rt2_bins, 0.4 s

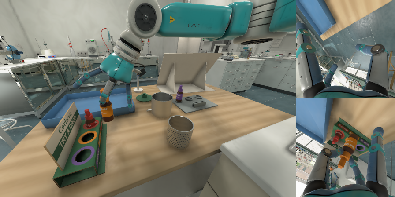R 442 -28 164, 17 50 -85, -94 33 1, 18, tips 0 -16 123, 83 0 119, 0 15 123, -76 0 121. L 438 345 195, 61 -12 -78, -78 -21 -58, 66, tips 0 40 120, 96 0 109, 0 -40 120, -95 0 110. Base. Head -24 27. Camera 160 -37 292, 81 -36 -45, -41 -91 0

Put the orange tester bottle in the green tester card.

0 125 171 108 129 128 138 247 128 128 128 128 128 128 128 128 128 128 128 128 128 128 128 128 128 128 121 128 128 128 128 128 128 128 128 128 128 128 128 128 128 128 128 128
